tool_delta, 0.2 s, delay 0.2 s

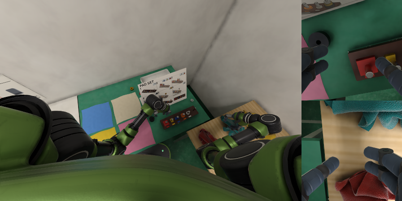R 570 732 198, 0 100 0, 51 0 -86, 34, tips 0 -26 145, 12 25 146, -12 25 146. L 84 753 279, -2 100 1, 100 2 6, 66, tips 0 42 146, 12 -41 147, -12 -41 147. Base. Head 8 62. Camera 1660, 0 88 47, 100 0 0

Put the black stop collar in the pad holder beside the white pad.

R500500500500500500501t500500500i500501500m500500500 L494436519498498486501t500500500i500500500m500500500 B500500500
